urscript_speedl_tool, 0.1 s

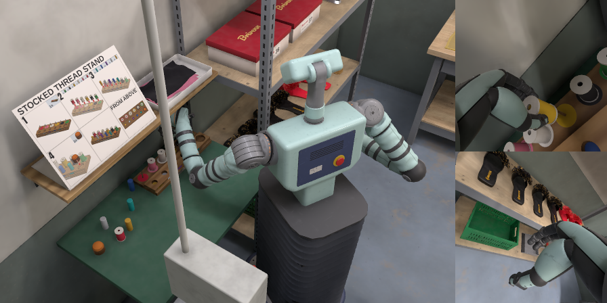R 452 1535 1513, 0 100 0, -44 0 90, 55, tips 13 5 105, 18 73 105, 3 73 106. L -297 1423 1527, 1 100 0, 81 -1 -59, 27, tips 13 -18 104, 18 -57 105, 3 -59 105. Base. Camera 1544, -2 71 71, 100 2 0

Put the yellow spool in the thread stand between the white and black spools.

speedl(in_tool([0.000, 0.000, 0.000, 0.00, 0.00, 0.00]), a=5) # right
rq_move(79) # right
set_thumb([0.000, 0.000, 0.000]) # right
set_index([0.000, 0.000, 0.000]) # right
set_middle([0.000, 0.000, 0.000]) # right
speedl(in_tool([0.024, -0.008, 0.002, -0.02, -0.02, 0.02]), a=5) # left
rq_move(214) # left
set_thumb([0.000, 0.000, 0.000]) # left
set_index([0.000, 0.000, 0.000]) # left
set_middle([0.000, 0.000, 0.000]) # left
set_base([0.000, 0.000, 0.00])
